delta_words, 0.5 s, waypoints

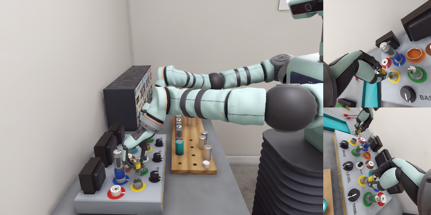R -51 337 719, 3 100 -2, -84 1 -55, 14, tips 13 23 105, 18 51 106, 4 50 105. L -86 354 497, 1 100 0, 88 -1 47, 14, tips 13 -23 105, 18 -50 105, 3 -50 105. Base. Camera 494, -1 35 94, 100 3 0

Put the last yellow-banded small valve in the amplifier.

R left 23 down 36 near 14 tipleft 1 close 14t501509498i499493498m500498499 L left 3 down 21 tipleft 1 close 14t501491498i499506498m500503499 B500500500
